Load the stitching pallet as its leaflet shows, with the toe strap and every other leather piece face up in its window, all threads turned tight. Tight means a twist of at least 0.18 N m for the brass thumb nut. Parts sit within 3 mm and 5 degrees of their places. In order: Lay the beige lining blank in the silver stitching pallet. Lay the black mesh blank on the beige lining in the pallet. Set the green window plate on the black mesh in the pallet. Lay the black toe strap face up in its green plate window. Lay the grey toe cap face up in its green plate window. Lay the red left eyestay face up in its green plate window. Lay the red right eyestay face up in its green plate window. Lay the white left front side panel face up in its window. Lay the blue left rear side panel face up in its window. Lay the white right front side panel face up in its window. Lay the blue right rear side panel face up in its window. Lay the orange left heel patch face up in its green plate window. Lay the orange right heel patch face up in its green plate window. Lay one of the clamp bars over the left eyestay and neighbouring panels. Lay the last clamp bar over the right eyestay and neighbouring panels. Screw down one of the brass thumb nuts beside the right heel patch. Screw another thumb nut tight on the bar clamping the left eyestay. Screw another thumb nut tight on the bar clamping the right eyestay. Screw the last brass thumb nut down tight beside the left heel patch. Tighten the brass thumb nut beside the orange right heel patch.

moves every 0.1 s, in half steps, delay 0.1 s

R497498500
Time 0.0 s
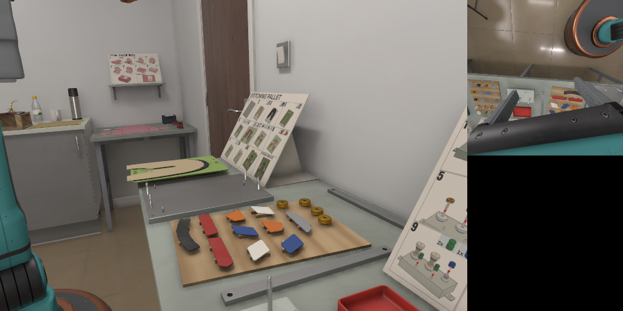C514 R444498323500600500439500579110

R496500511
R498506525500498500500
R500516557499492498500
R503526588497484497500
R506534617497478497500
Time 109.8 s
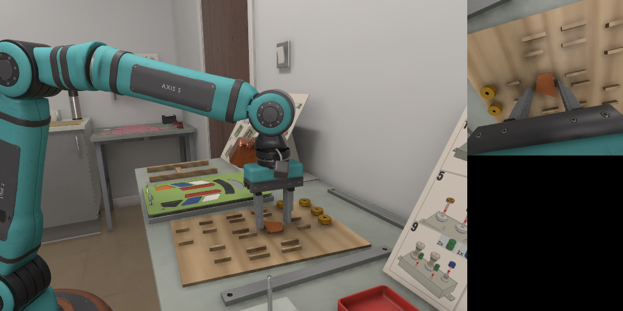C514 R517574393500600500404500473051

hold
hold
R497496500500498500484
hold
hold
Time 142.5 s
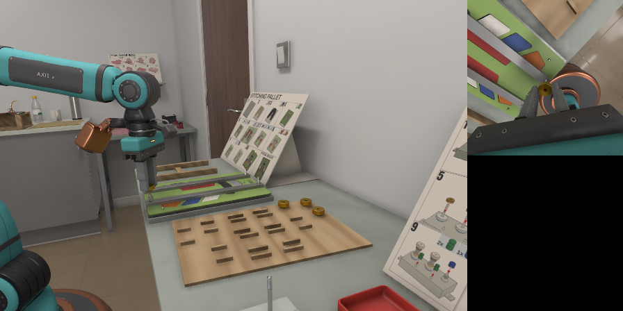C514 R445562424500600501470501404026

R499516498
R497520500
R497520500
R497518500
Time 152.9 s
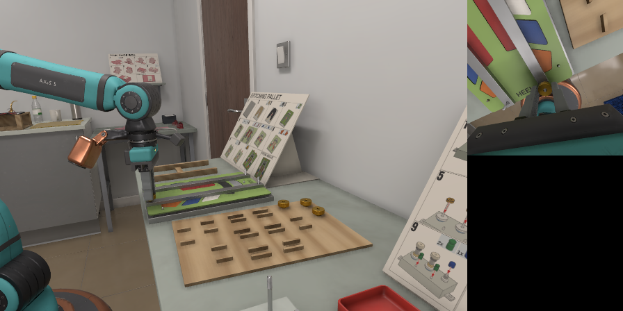C514 R445568424500600500510500401026

R499496498500452500510
R499496498500406500506
R499496498500370500500
R497498500500358500500
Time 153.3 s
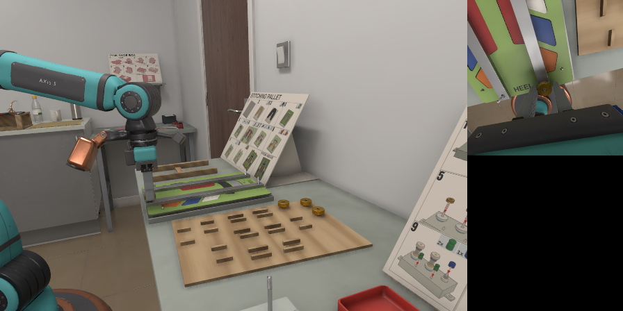C514 R445568424500600500539500408032

R497498500500354500500
R497498500500354500500
R497498500500354500500
R497498500499354498500
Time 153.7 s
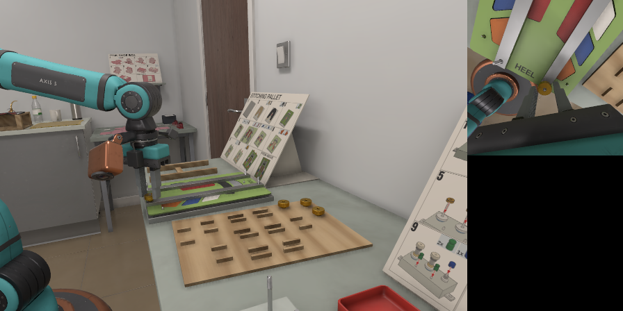C514 R445568424499600501594501466032

R497498500499354498500
R499498498499354498500
R499498498500354500500
R499498498502354499500
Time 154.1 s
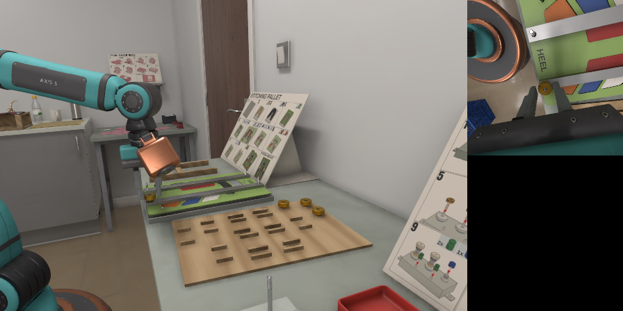C514 R445568424499600499589501546032

R497498500502354499500
R497498500502356499500
R497498500500356500500
R499498498500354500500
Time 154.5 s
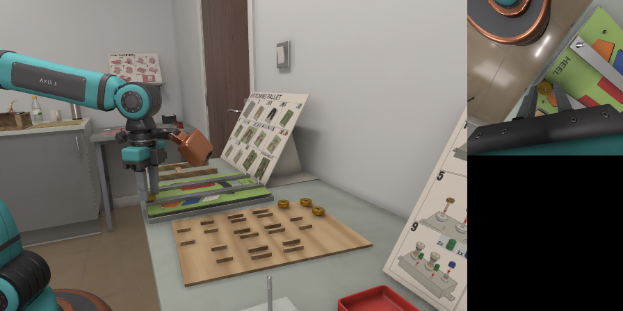C514 R445568424500600499526501597032

R499498498500354500500
R499498498502354499500
R497498500501354502500
R498498501501354502500
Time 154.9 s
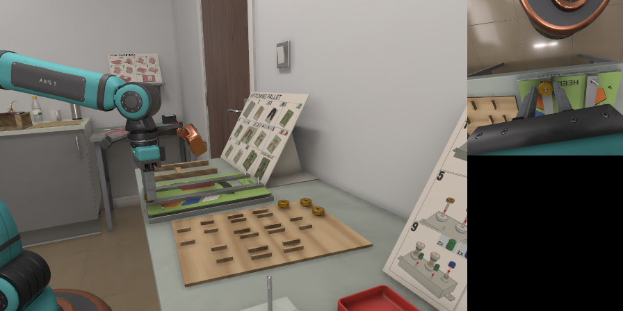C514 R445568424500600499446501584032

R498498501501354502500
R500498500501354502500
R499498498500354500500
R499498498500362500500
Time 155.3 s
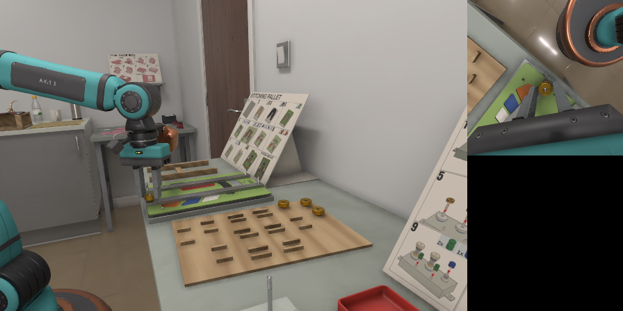C514 R445568424500600500401500517032

R497498500500402500500
R497498500501446502500
hold
hold
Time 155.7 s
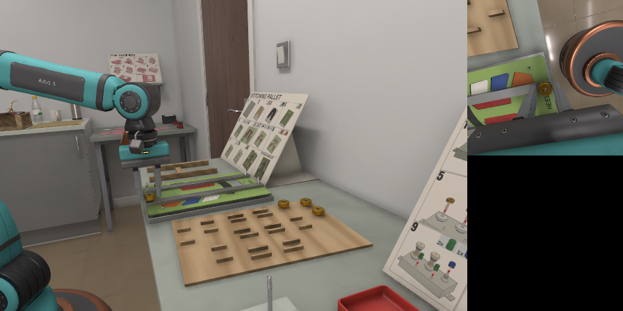C514 R445568424501600500406501465032

hold
hold
R498498501500546500489
R500498500500592500500
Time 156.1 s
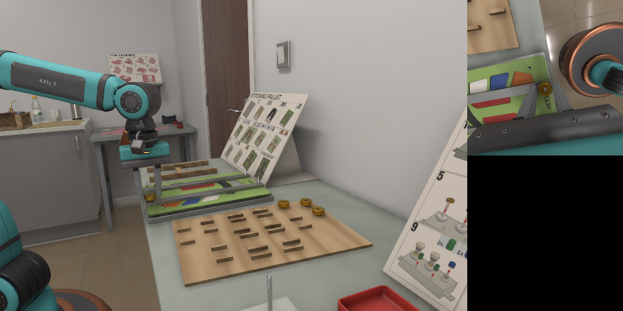C514 R445568424500600500407500464032

R500498500499628498500
R500498500499642498500
R500498500499646498500
R500498500500646497500
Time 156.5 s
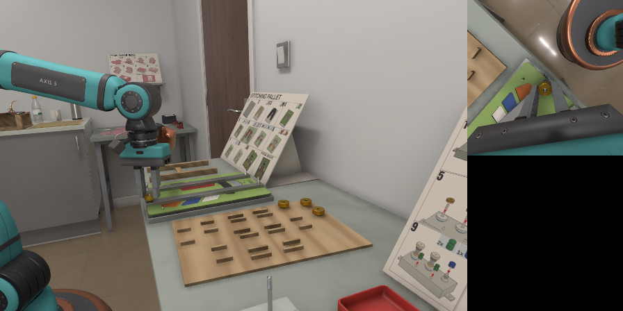C514 R445568424500600499405500532026

R500498500500646497500
R500498500500646497500
R500498500500646497500
R499498498499646498500
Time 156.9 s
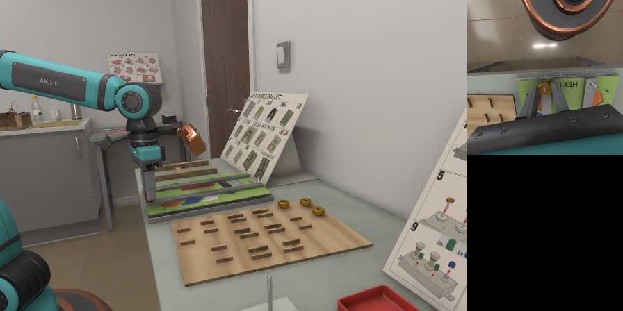C514 R445568424499600500459500591026

R499498498499648498500
R499498498499648498500
R499498498499646498500
R499498498497646500500
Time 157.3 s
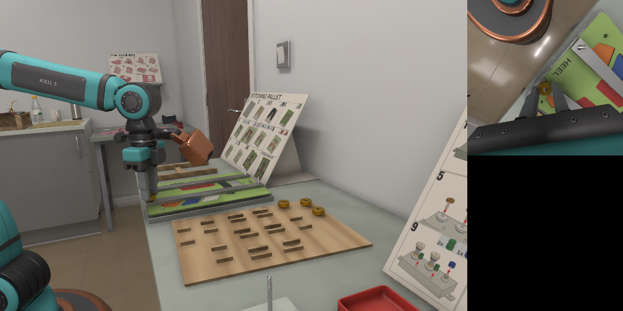C514 R445568424500600500540500591026

R499498498498646501500
R499498498498646501500
R499498498500646500500
R499498498498646501500
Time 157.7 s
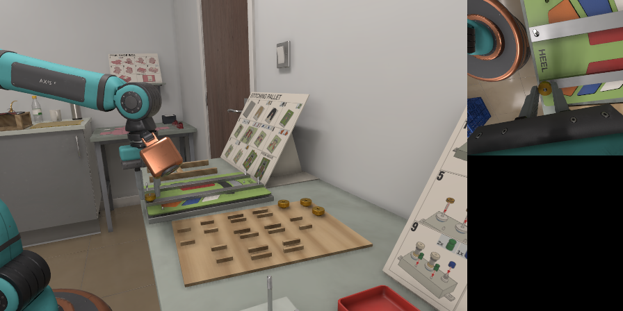C514 R445568424500600500595500532026

R499498498498646501500
R499498498498646501500
R500498500500646500500
R500498500500644500500
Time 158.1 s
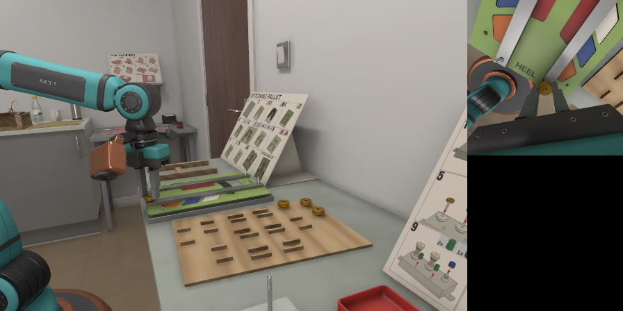C514 R445568424500600500587500452026

R500498500500644500500
R500498500500638500500
R500498500502600499500
R500498500502556499500
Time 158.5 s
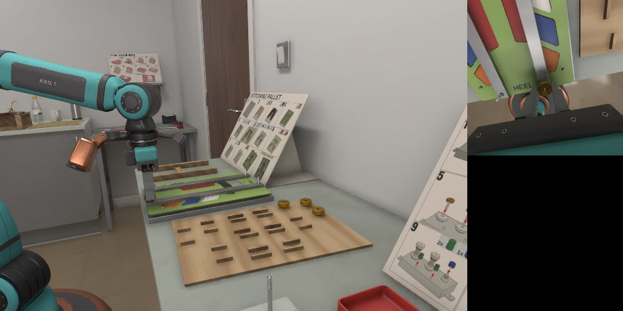C514 R445568424500600500526500403026

hold
hold
hold
hold
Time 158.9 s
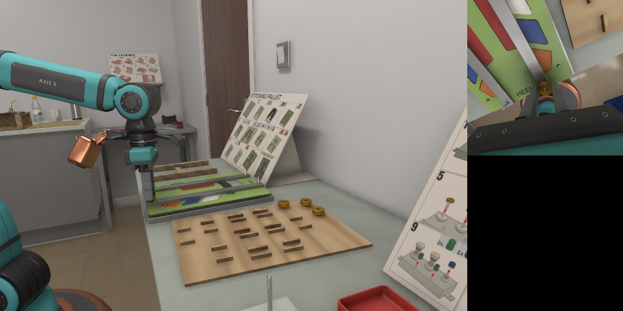C514 R445568424500600500510500401026

R499498498500456500510
R499498498500414500506
R499498498500380500500
R497498500500370500500
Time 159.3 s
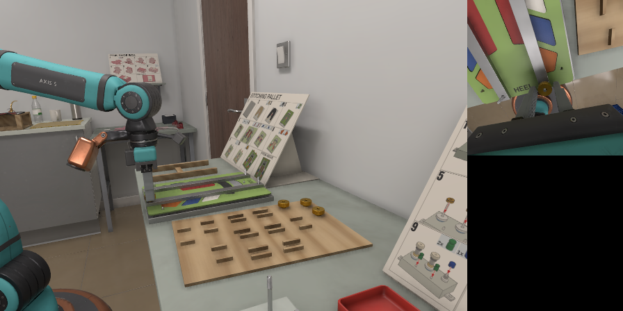C514 R445568424500600500537500407032

R497498500500366500500
R497498500500366500500
R497498500500364500500
R498498501500366500500
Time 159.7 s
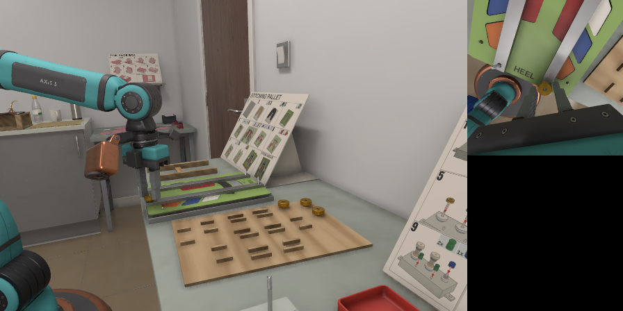C514 R445568424499600500591501458032

R500498500500366500500
R499498498500366497500
R499498498502366499500
R497498500502366499500
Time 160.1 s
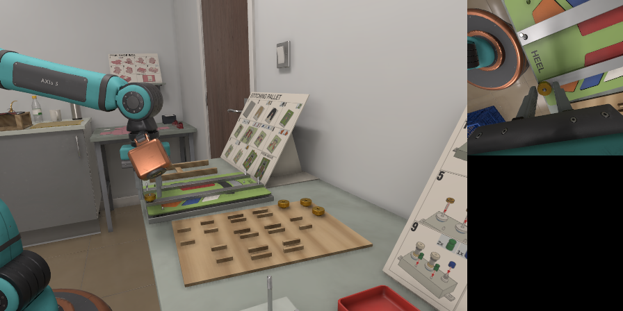C514 R445568424499600500595501532032

R497498500500366500500
R497498500502364499500
R497498500502364499500
R499498498502366499500
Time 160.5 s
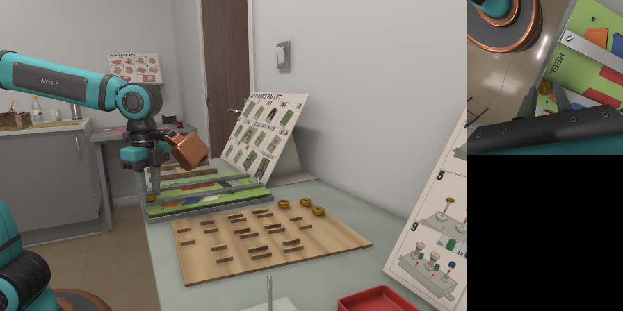C514 R445568424499600500545501589032

R499498498502366499500
R499498498502366499500
R497498500500366500500
R497498500500366500500
